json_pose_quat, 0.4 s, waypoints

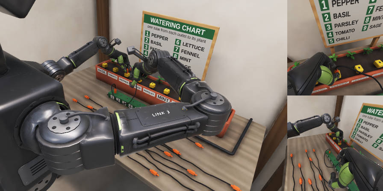R 496 -10 229, -24 37 -90, 78 62 4, 26, tips 16 18 106, 16 76 108, 6 43 74, -10 41 66, -21 39 60. L 713 185 145, 4 -48 -88, -99 -11 1, 1, tips 15 -35 123, 16 -57 124, 7 -45 63, -10 -43 56, -22 -42 51. Base. Camera -97 -470 664, 70 45 -56, 58 -81 8
{"right": {"position": [0.496, -0.010, 0.229], "rotation": [0.194, -0.420, -0.879, -0.118], "gripper": 0.026, "thumb": [0.016, 0.018, 0.106], "index": [0.016, 0.076, 0.108], "middle": [0.006, 0.043, 0.074], "ring": [-0.010, 0.041, 0.066], "little": [-0.021, 0.039, 0.060]}, "left": {"position": [0.713, 0.185, 0.145], "rotation": [0.169, 0.723, -0.645, 0.181], "gripper": 0.001, "thumb": [0.015, -0.035, 0.123], "index": [0.016, -0.057, 0.124], "middle": [0.007, -0.045, 0.063], "ring": [-0.010, -0.043, 0.056], "little": [-0.022, -0.042, 0.051]}, "base": [0.000, 0.000, 0.000]}

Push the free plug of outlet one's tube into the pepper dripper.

{"right": {"thumb": [0.016, 0.018, 0.107], "middle": [0.007, 0.043, 0.074], "little": [-0.021, 0.039, 0.059]}, "left": {"position": [0.714, 0.185, 0.146], "gripper": 0.000, "thumb": [0.016, -0.035, 0.124], "index": [0.017, -0.057, 0.125], "little": [-0.021, -0.041, 0.052]}}
